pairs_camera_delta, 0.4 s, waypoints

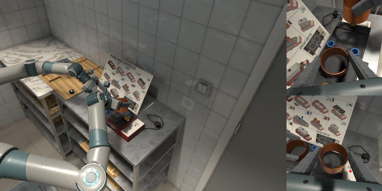R -127 38 1141, 34 5 94, 88 34 -34, 79. L -237 18 1272, 65 67 37, -21 62 -75, 79. Base. Camera 981, 5 -76 -65

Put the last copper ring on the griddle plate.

R: position x=+0 y=+0 z=-1 rotation rx=+0.1 ry=+0.0 rz=+0.0 grip=-6 | L: position x=-1 y=+10 z=+7 rotation rx=-0.5 ry=-0.1 rz=+0.1 grip=-5 | base forward=+0 left=+0 turn_left=+0.0
